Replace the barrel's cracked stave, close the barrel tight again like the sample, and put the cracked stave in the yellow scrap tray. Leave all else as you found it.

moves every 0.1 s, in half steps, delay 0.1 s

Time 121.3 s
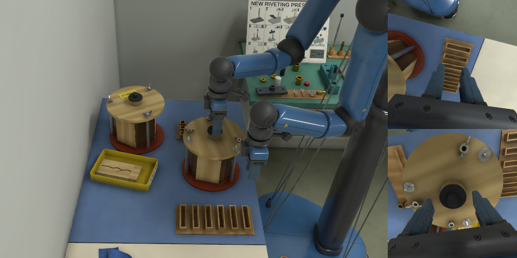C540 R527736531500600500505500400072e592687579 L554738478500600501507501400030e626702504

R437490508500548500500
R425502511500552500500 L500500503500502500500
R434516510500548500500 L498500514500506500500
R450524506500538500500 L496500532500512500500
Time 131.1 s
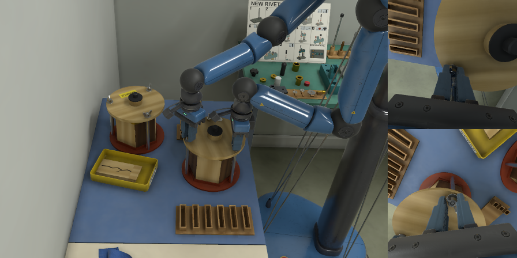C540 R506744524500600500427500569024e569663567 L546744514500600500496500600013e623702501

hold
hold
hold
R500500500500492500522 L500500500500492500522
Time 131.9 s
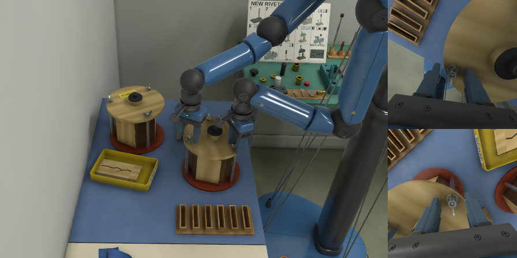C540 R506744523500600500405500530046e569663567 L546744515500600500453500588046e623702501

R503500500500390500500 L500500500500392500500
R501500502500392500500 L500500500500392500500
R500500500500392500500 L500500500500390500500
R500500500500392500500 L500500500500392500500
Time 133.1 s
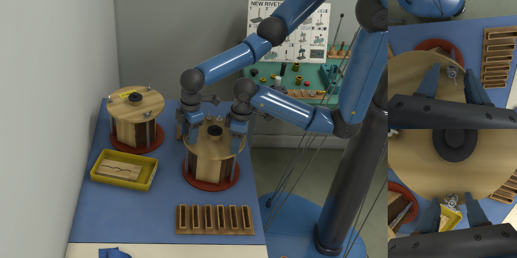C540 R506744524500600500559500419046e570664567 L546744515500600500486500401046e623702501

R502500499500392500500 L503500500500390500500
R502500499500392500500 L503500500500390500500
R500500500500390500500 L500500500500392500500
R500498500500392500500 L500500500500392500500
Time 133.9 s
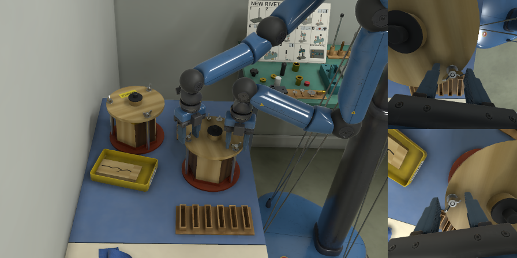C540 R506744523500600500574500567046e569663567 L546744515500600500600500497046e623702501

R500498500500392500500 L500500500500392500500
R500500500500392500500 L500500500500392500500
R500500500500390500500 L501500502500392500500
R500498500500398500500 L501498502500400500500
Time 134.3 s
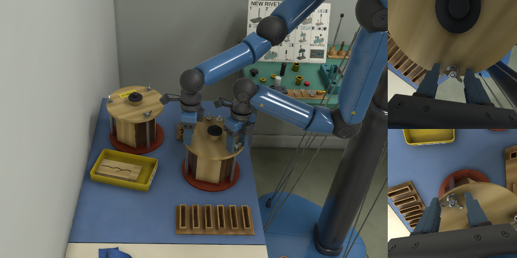C540 R506744523500600500500500600046e569663566 L546744514500600500569500572046e623702501

R501500502500438500500 L500498500500438500500
L500500500500478500500
hold
R500498500498500501460 L500500500500500500460
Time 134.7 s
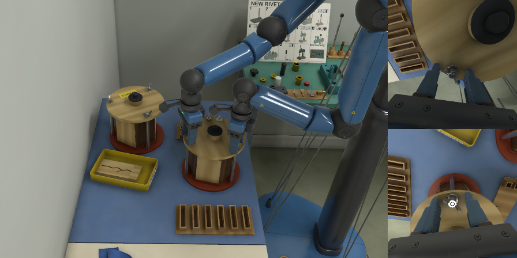C540 R506744524500600501462500593046e569663566 L546744515500600500537500593046e623702501

R500498500500500500460 L502500499500502500460
R500500500500500500460 L502498499498502501460
L500498500
R502500499500500500460 L500500500500500500460
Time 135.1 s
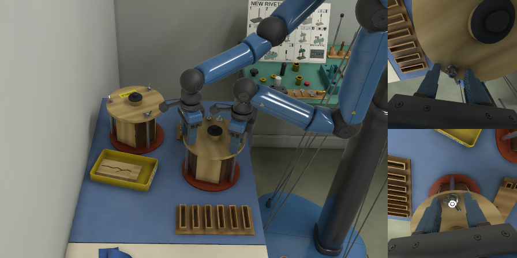C540 R506744523500600500462500593036e570663567 L546744514500600500538500593037e623702501

R502500499500500500471 L500500500500500500470
hold
hold
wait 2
R500500500500548500500 L500500500500546500500
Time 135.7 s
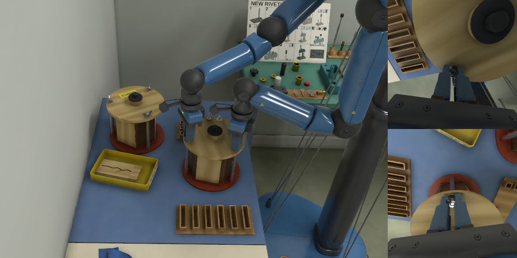C540 R506744524500600500462500593013e570663567 L546744514500600500538500593013e623702501

R500500500500594500500 L500500500500592500500
R502500499500608500500 L500500500500608500500
R502500499500608500500 L500500500500608500500
R502500499500608500500 L500500500500608500500
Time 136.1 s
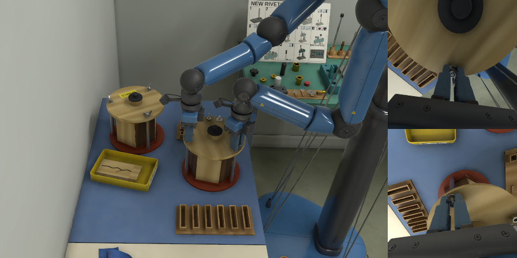C540 R506744524500600500517500598013e570663567 L546744515500600500581500559013e623702501

R502500499500608500500 L500500500500610500500
R502500499500608500500 L500500500500610500500
R502500499500610500500 L500500500500608500500
R502500499500610500500 L500500500500608500500
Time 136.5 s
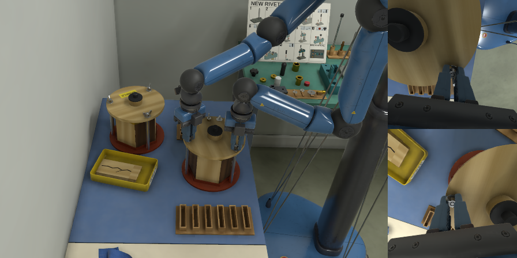C540 R506744524500600500584500554013e569663567 L546744515500600500598500479013e623702501

R502500499500608500500 L500500500500610500500
R502500499500608500500 L500500500500610500500
R502500499500610500500 L500500500500608500500
R500500500500610500500 L500500500500608500500
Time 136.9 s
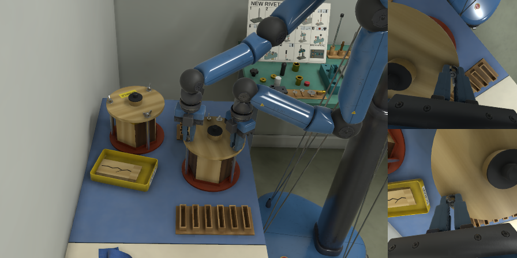C540 R506744524500600500596500473013e569663567 L546744515500600500550500413013e623702501

R500500500500608500500 L500500500500610500500
R499500498500608500500 L500500500500610500500
R499500498500608500500 L500500500500608500500
R500500500500610500500 L500500500500608500500
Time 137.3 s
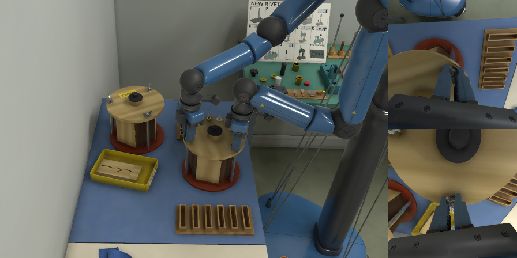C540 R506744524500600500545500410013e569663567 L546744514500600500469500405013e623702501

R500500500500610500500 L500500500500608500500
R500500500500608500500 L500500500500610500500
R500500500500608500500 L500500500500610500500
R500500500500608500500 L500500500500608500500
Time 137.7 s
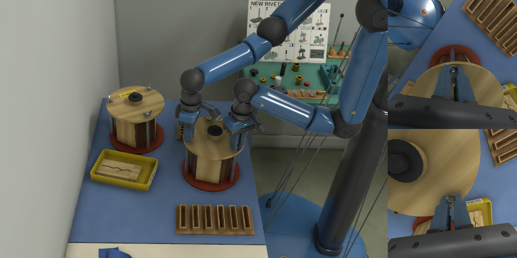C540 R506745524500600500463500407013e570663567 L546744514500600500409500459013e623702501

R500500500500608500500 L500500500500608500500
R500500500500610500500 L500500500500610500500
R500500500500610500500 L500500500500610500500
R500500500500610500500 L500500500500608500500
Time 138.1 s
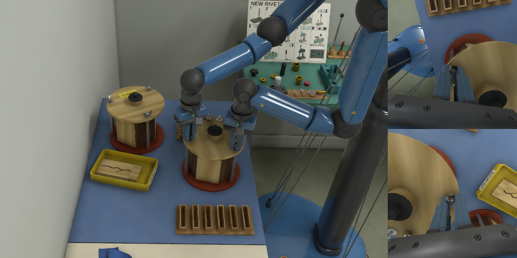C540 R506745524500600500406500465013e570663567 L546744514500600500409500541013e623702501

R500500500500608500500 L500500500500608500500
R500500500500608500500 L500500500500608500500
R500500500500602500511 L500500500500602500511
R500500500500562500500 L500500500500564500500
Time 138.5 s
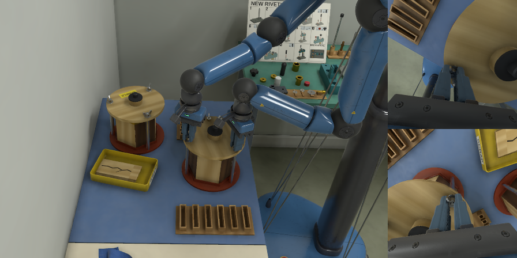C540 R506745524500600500411500546013e570663567 L546745514500600500468500595013e623702501

R500500500500522500500
hold
hold
L501500502500500500500
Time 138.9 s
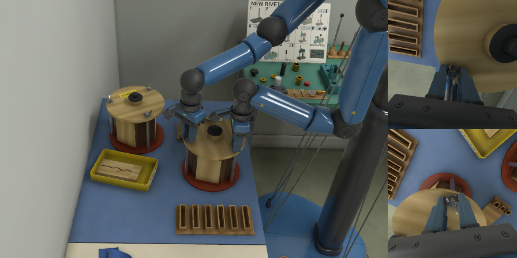C540 R506745524500600500428500569024e570663567 L546745514500600500496500600024e623702501

R502498499500492500522 L501498502500492500522
R502498499500452500500 L500498500500454500500
R501500502500412500500 L500500500500412500500
R501500502500396500500 L500500500500394500500
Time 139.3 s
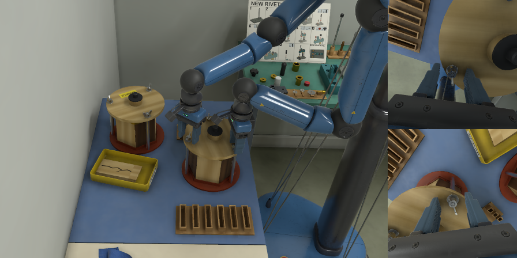C540 R506745523500600500413500549046e570663567 L546744515500600500472500596046e623702501

R500500500500392500500 L500500500500392500500
R500500500500390500500 L500500500500392500500
R500500500500392500500 L500500500500392500500
R500500500500392500500 L502500499500392500500
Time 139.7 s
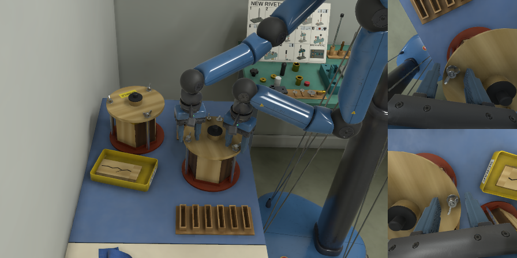C540 R506745523500600500405500468046e570664567 L546745515500600500410500543046e623702501

R500498500500392500500 L502498499500392500500
R500498500500390500500 L500498500500390500500
R501500502500390500500 L501500502500390500500
R500500500500392500500 L501500502500392500500
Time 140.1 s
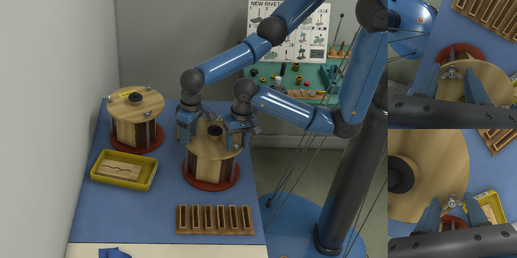C540 R506745523500600500460500408046e570663567 L546745514500600500407500462046e623702501

R500500500500392500500 L500500500500392500500
R500498500500392500500 L500500500500392500500
R500498500500390500500 L500500500500390500500
R500500500500390500500 L500498500500392500500
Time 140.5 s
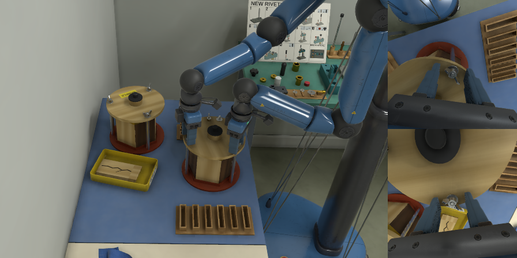C540 R506745523500600500541500409046e569663567 L546745515500600500466500406046e623702501

R500500500500392500500 L500498500500392500500
R500498500501392502500 L500500500500392500500
R502498499501390502500 L500500500500390500500
R503500500500392500500 L500500500500390500500
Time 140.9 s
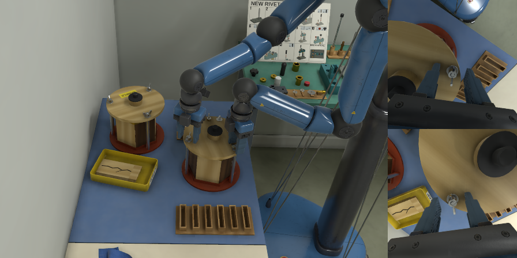C540 R506745523500600500595500470046e569663567 L546745515500600500547500412046e623702501

R501500502500392500500 L500500500500392500500
R500500500500392500500 L500500500500392500500
R500500500500392500500 L500498500500392500500
R500500500500390500500 L500498500500392500500
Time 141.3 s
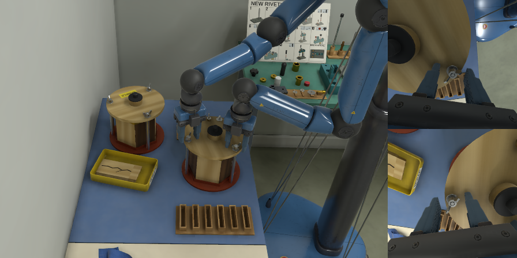C540 R506745523500600500587500550046e570663567 L546745515500600500597500476046e623702501

R500500500500390500500 L501500502501390502500
R500498500500392500500 L503500500500390500500
R500498500500392500500 L502500499500392500500
R500500500500392500500 L500500500500392500500
